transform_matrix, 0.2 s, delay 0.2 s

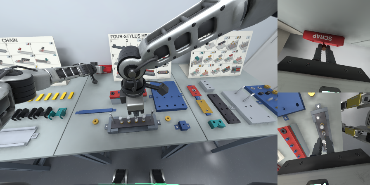R 310 10 989, 0 -3 -100, -100 -9 1, 14. L 745 290 904, 87 -14 -47, 15 99 0, 14. Base. Head 0 48. Camera 119 0 1311, 67 0 -74, 0 -100 0
right matrix: 0.089 -0.996 -0.003 0.310 -0.996 -0.088 -0.029 0.010 0.029 0.006 -1.000 0.989; gripper: 0.014
left matrix: -0.468 0.154 0.870 0.745 0.072 0.988 -0.137 0.290 -0.881 -0.001 -0.474 0.904; gripper: 0.014
base: 0.000 0.000 0.000
head: 0.001 0.837

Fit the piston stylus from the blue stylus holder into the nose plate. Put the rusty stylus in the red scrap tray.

right matrix: 0.088 -0.996 -0.004 0.310 -0.996 -0.088 -0.031 0.011 0.031 0.007 -1.000 0.972; gripper: 0.000
left matrix: -0.467 0.155 0.870 0.744 0.073 0.988 -0.137 0.290 -0.881 -0.001 -0.473 0.895; gripper: 0.000
head: 0.002 0.836
